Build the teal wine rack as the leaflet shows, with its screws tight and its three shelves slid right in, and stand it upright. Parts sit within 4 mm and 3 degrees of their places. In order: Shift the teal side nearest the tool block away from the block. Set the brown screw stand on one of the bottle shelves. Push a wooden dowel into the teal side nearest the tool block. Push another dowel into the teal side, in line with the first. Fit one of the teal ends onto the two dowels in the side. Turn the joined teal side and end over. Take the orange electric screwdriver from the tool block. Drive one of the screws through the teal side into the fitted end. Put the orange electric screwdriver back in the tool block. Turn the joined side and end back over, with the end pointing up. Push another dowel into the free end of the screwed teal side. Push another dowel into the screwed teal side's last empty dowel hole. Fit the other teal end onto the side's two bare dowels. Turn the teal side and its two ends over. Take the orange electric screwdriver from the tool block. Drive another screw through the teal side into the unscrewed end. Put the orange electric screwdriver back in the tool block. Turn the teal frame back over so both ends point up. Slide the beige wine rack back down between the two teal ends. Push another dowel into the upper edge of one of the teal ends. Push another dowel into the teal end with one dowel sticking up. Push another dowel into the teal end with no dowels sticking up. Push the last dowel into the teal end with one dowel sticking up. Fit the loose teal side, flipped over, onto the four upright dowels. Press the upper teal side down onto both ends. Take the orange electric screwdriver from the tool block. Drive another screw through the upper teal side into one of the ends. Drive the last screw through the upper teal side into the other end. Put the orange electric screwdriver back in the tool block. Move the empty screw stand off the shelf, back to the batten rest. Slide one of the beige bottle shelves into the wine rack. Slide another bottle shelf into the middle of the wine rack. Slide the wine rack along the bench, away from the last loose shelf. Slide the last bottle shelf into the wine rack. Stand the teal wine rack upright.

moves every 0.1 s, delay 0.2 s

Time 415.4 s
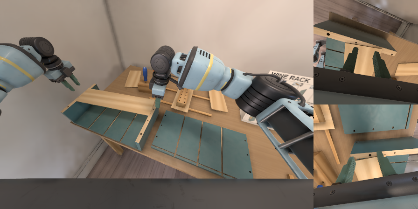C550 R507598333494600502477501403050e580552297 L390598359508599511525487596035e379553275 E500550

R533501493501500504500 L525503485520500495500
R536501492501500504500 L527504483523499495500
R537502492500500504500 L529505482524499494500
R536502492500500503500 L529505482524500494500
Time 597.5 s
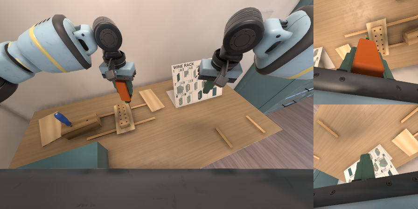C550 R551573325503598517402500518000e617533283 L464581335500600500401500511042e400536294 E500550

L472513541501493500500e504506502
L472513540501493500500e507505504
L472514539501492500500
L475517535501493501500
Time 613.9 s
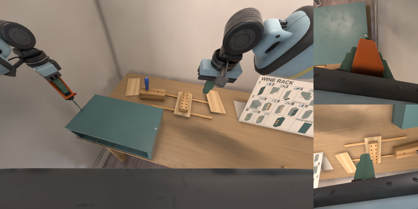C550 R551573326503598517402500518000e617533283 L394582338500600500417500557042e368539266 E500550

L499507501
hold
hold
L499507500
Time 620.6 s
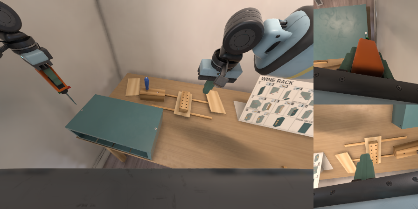C550 R551573326503598517402500518000e617533283 L394570338499600500416500555042e370536267 E500550

L501499499
hold
hold
L500500500
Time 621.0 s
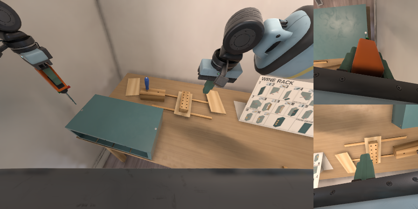C550 R551573326503598517402500518000e617533283 L394570338500600500416500555042e370536267 E500550

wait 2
B500500499
B502500492
B506500478
L501500501 B509500462
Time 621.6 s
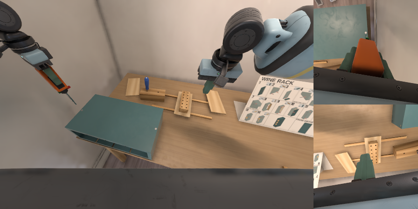C550 R551573326503598517402500518000e618533282 L394571338500600500416500555042e370536268 E500550

B513500448
B515500437
B517499431
B517499429
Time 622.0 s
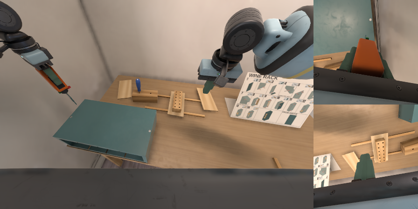C550 R551573326503598517402500518000e619533281 L395571338500600500416500555042e372536272 E500550

B517499430
B516500435
B513500445
B510500457
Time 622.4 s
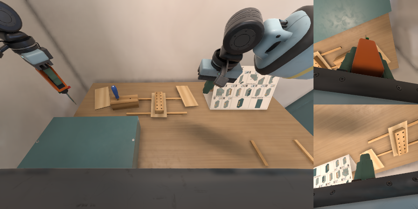C550 R551573326503598517402500518000e619533281 L394571338500600500416500555042e371536271 E500550

B507500472
B503500487
hold
hold
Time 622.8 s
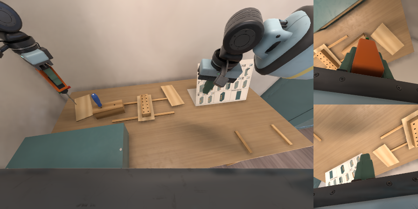C550 R551573326503598517402500518000e617533282 L394571338499600500416500555042e370536267 E500550

hold
hold
hold
L501493500
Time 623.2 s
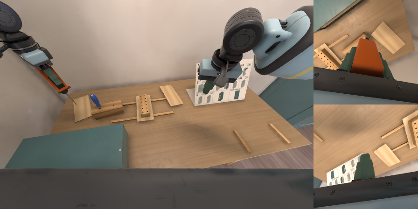C550 R551573326503598517402500518000e617533283 L394571338500600500416500555042e370536268 E500550

L502486501500498500500
L510481506500494500500
L519482512500489500500
L528488519500482501500
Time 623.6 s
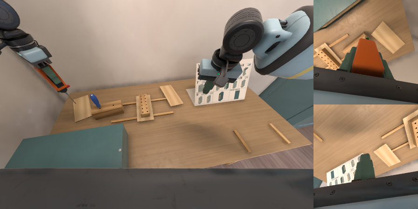C550 R551573326503598517402500518000e617533283 L395567338500600500415500553042e372534270 E500550

L534495524501477501500
L537499526501475500500
L538500526501475500500
L538499526500475500500e533494525
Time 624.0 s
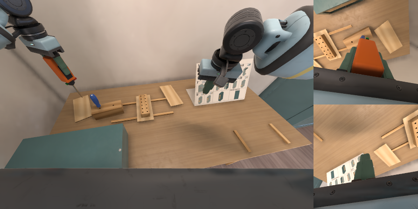C550 R551573326503598517402500518000e617533283 L408563347499600500404499527042e382532280 E500550

L537500525500476500500e534493523
L531507522501479500500e529498519
L524517517501483501500e521505513
L513530509501490501500e508513507
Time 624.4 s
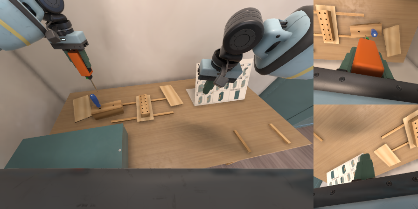C550 R551573325503598517402500518000e617533283 L424564358499600499400499491042e396530290 E500550

L505541504500496500500e498519501
L500544501
L500542500
L500531500
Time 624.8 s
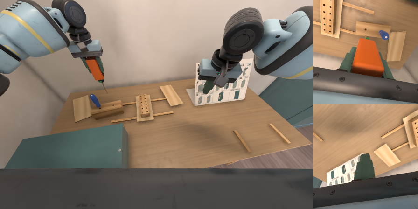C550 R551573326503598517402500518000e617533283 L429579361498600500402498478042e397537292 E500550

L500520499
L500508499
hold
L499499500
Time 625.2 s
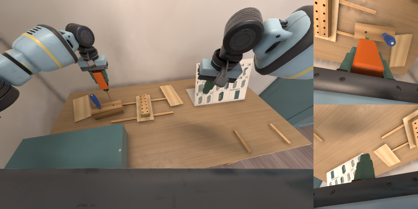C550 R551573325503598517402500518000e617533283 L429591361499600500402499478042e396542292 E500550

hold
L500499500
hold
hold
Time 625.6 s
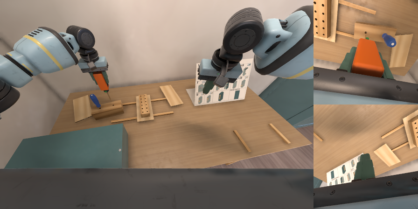C550 R551573326503598517402500518000e617533283 L429591361499600500402499479042e396542292 E500550

L500498499
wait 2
L500498500
hold
L500500500
L500504500
